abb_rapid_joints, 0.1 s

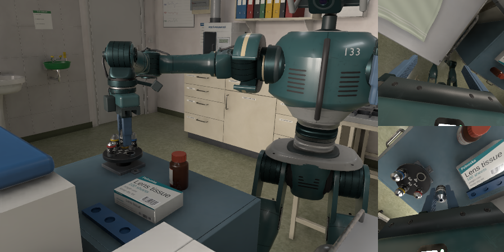R joints 72 81 -62 103 89 -100 -120, 401 -444 115, 2 0 -100, 63 78 1, 23. L joints 126 27 -105 80 -59 98 -129, 484 133 284, 0 0 -100, 0 -100 0, 110. Torso joints 429. Base. Camera 1029 -10 381, -88 -36 -30, -38 92 0
T_ROB_R: MoveAbsJ [72.0,81.0,-62.1,103.2,89.0,-99.5,-119.7], vmax, fine, tool0;
T_ROB_R: g_MoveTo 23.2;
T_ROB_L: MoveAbsJ [125.8,27.0,-105.2,80.3,-59.2,97.5,-129.0], vmax, fine, tool0;
T_ROB_L: g_MoveTo 110.0;
Set_torso [429.2];
Set_base [0.0,0.0,0.0];

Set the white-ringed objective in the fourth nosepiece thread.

T_ROB_R: MoveAbsJ [69.0,88.6,-62.0,108.0,91.5,-96.0,-146.0], vmax, fine, tool0;
T_ROB_R: g_MoveTo 18.3;
T_ROB_L: MoveAbsJ [125.9,27.1,-105.2,80.4,-59.2,97.5,-128.9], vmax, fine, tool0;
Set_base [-0.1,0.0,0.0];
